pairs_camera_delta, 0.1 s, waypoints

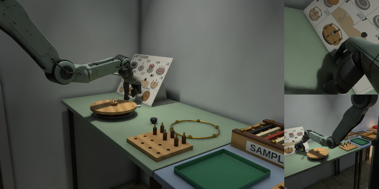R -65 26 1409, 1 97 26, 44 -24 87, 26, tips 22 25 129, 22 88 130, 8 53 90, -13 49 80. Base. Camera 380, 1 -97 -23

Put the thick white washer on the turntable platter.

position x=+10 y=-1 z=-16 rotation rx=+0.2 ry=-0.1 rz=-0.2 thumb thumb_x=+0 thumb_y=+0 thumb_z=+0 index index_x=+0 index_y=+0 index_z=+0 middle middle_x=+0 middle_y=+0 middle_z=+0 ring ring_x=+0 ring_y=+0 ring_z=+0 | base forward=+0 left=+0 turn_left=+0.0
